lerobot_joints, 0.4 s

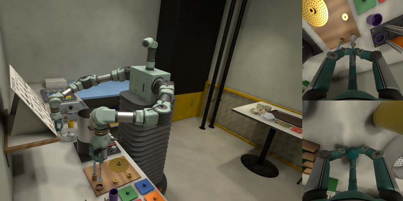R joints 71 35 -93 52 -117 82 94, 600 -346 777, 0 0 -100, 16 99 0, 23, tips 0 -19 145, 17 10 147, -16 10 146. L joints 84 47 -85 78 -129 109 87, 570 345 953, 0 0 -100, -2 100 0, 4, tips 0 11 145, 8 -5 146, -8 -5 146. Torso joints 398. Base. Camera 909 1035 1573, -63 -69 -35, -77 63 12
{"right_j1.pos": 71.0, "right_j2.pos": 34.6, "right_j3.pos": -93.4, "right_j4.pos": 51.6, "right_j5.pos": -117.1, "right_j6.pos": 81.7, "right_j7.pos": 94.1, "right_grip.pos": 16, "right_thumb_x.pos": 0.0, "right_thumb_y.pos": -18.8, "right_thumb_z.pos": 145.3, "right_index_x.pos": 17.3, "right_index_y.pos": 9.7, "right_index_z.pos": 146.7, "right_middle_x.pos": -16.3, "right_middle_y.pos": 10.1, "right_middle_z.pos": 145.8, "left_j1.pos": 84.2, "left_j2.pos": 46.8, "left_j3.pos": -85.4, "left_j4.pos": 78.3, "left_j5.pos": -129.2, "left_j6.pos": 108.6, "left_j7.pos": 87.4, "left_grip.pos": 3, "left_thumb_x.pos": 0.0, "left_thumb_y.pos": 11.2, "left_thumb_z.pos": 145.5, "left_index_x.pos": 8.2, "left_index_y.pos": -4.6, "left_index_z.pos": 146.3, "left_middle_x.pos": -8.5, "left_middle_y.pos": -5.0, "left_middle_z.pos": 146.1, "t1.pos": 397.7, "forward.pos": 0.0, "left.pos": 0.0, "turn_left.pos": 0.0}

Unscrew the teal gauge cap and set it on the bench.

{"right_j1.pos": 71.0, "right_j2.pos": 34.5, "right_j3.pos": -93.4, "right_j4.pos": 51.6, "right_j5.pos": -117.2, "right_j6.pos": 81.6, "right_j7.pos": 94.1, "right_grip.pos": 21, "right_thumb_x.pos": 0.0, "right_thumb_y.pos": -23.3, "right_thumb_z.pos": 145.5, "right_index_x.pos": 21.0, "right_index_y.pos": 11.6, "right_index_z.pos": 146.8, "right_middle_x.pos": -19.7, "right_middle_y.pos": 11.9, "right_middle_z.pos": 145.9, "left_j1.pos": 84.2, "left_j2.pos": 46.8, "left_j3.pos": -85.4, "left_j4.pos": 78.3, "left_j5.pos": -129.2, "left_j6.pos": 108.7, "left_j7.pos": 87.4, "left_grip.pos": 0, "left_thumb_x.pos": -2.0, "left_thumb_y.pos": -0.7, "left_thumb_z.pos": 138.6, "left_index_x.pos": -4.8, "left_index_y.pos": 2.5, "left_index_z.pos": 138.3, "left_middle_x.pos": 6.6, "left_middle_y.pos": 5.9, "left_middle_z.pos": 136.1, "t1.pos": 397.7, "forward.pos": 0.0, "left.pos": -0.1, "turn_left.pos": 0.0}
